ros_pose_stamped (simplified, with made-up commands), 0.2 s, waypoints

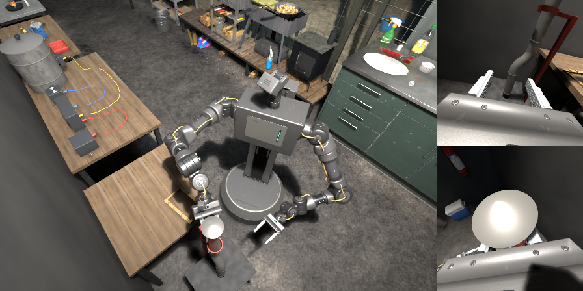R 734 -41 1136, 61 56 -56, 66 -75 -2, 47. L 569 160 812, 86 -46 -21, -47 -88 0, 70. Base. Camera 995 91 2109, -55 -23 -80, -39 92 0
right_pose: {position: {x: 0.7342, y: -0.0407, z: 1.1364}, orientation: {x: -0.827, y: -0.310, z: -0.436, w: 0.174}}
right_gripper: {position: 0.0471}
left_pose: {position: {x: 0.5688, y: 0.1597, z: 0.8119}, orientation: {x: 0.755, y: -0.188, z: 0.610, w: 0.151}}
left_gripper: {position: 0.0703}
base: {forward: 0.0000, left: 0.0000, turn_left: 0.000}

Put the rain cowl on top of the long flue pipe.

right_pose: {position: {x: 0.7345, y: -0.0406, z: 1.1317}, orientation: {x: -0.827, y: -0.309, z: -0.436, w: 0.174}}
right_gripper: {position: 0.0375}
left_pose: {position: {x: 0.5687, y: 0.1595, z: 0.8120}, orientation: {x: 0.754, y: -0.188, z: 0.610, w: 0.151}}
base: {forward: 0.0001, left: 0.0000, turn_left: 0.000}
